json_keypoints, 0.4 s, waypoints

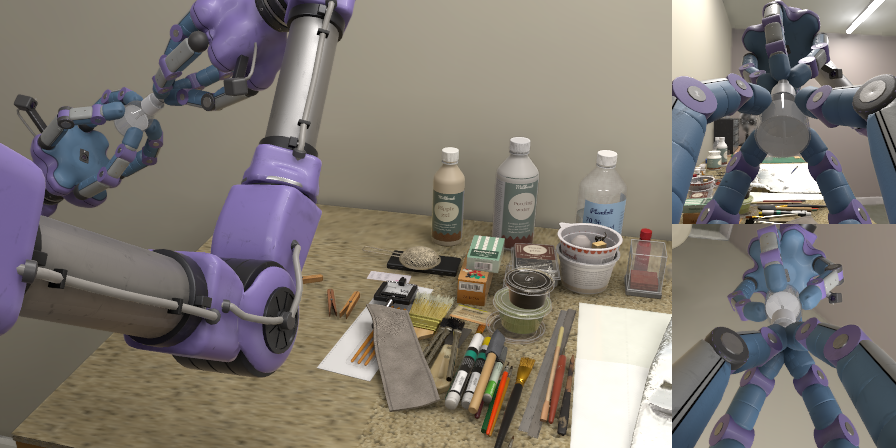R 652 -121 334, 10 81 -57, 34 51 79, 0, tips 0 -8 180, 11 2 181, 0 11 180, -12 1 180. L 661 -49 284, -10 -82 57, -65 48 58, 33, tips 0 25 178, 26 0 178, 0 -27 178, -26 0 178. Camera -239 -602 601, 87 26 -42, 28 -96 -2
{"right": {"points": [640.2, -218.7, 403.1, 648.8, -126.2, 326.5, 655.5, -115.9, 342.3], "thumb": [0.0, -7.6, 179.8], "index": [11.1, 1.6, 180.5], "middle": [-0.5, 11.0, 179.6], "ring": [-11.7, 1.1, 180.0]}, "left": {"points": [672.5, 48.5, 215.3, 643.9, -36.7, 299.1, 678.2, -62.1, 268.4], "thumb": [0.0, 25.3, 178.2], "index": [26.5, -0.4, 178.1], "middle": [-0.4, -26.9, 178.3], "ring": [-25.8, 0.1, 178.1]}}

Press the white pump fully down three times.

{"right": {"points": [641.7, -205.8, 393.1, 650.0, -113.2, 316.6, 656.8, -102.9, 332.4], "thumb": [0.0, 0.4, 175.7], "index": [-1.0, -0.4, 174.5], "middle": [-0.5, 0.2, 173.8], "ring": [-1.6, 0.1, 174.0]}, "left": {"points": [672.2, 43.6, 219.5, 648.1, -45.1, 298.9, 672.7, -63.4, 276.9], "thumb": [0.0, 3.4, 165.8], "index": [-4.2, 0.2, 160.3], "middle": [-0.5, 4.2, 160.3], "ring": [4.6, 0.1, 159.9]}}
